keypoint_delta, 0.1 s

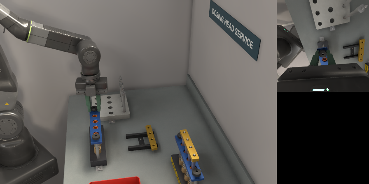R -180 687 1038, 0 100 0, 100 0 2, 25. Camera 809, -1 51 86, 100 2 0

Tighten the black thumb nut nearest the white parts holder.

R500499500523501502475501499
